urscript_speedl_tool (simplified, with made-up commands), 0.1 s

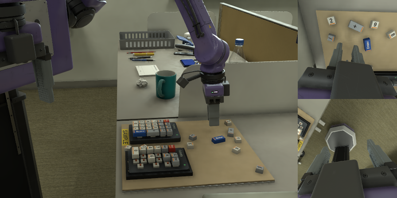R -205 196 421, 0 100 0, -57 0 -82, 94. L 191 416 790, 10 99 -1, -7 0 -100, 26. Base. Camera 466, 0 40 91, 100 1 0

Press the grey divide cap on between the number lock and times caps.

right: speedl(in_tool([0.000, 0.000, 0.000, 0.00, 0.00, 0.00]), a=5)
right: rq_move(0)
left: speedl(in_tool([0.046, -0.083, 0.023, 0.00, 0.00, 0.00]), a=5)
left: rq_move(184)
set_base([0.000, 0.000, 0.00])
